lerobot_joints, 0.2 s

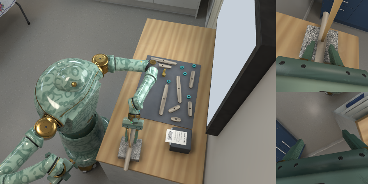R joints 83 96 -38 140 160 -132 101, 338 -367 121, 0 0 -100, 9 100 0, 110. L joints 102 35 -85 121 -125 55 7, 507 -40 74, 25 -72 -65, -95 -32 -1, 40. Torso joints 145. Base. Camera 770 -401 1239, -28 47 -84, 87 49 -1
{"right_j1.pos": 83.3, "right_j2.pos": 96.0, "right_j3.pos": -38.2, "right_j4.pos": 140.0, "right_j5.pos": 160.4, "right_j6.pos": -131.6, "right_j7.pos": 101.3, "right_grip.pos": 100, "left_j1.pos": 102.1, "left_j2.pos": 34.5, "left_j3.pos": -84.5, "left_j4.pos": 121.4, "left_j5.pos": -125.0, "left_j6.pos": 54.7, "left_j7.pos": 6.6, "left_grip.pos": 36, "t1.pos": 144.8, "forward.pos": 0.0, "left.pos": 0.0, "turn_left.pos": 0.0}

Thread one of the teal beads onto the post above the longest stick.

{"right_j1.pos": 83.3, "right_j2.pos": 96.0, "right_j3.pos": -38.2, "right_j4.pos": 140.0, "right_j5.pos": 160.4, "right_j6.pos": -131.7, "right_j7.pos": 101.3, "right_grip.pos": 100, "left_j1.pos": 102.8, "left_j2.pos": 43.7, "left_j3.pos": -82.4, "left_j4.pos": 125.1, "left_j5.pos": -118.8, "left_j6.pos": 54.8, "left_j7.pos": 1.8, "left_grip.pos": 36, "t1.pos": 144.7, "forward.pos": 0.0, "left.pos": 0.0, "turn_left.pos": 0.0}
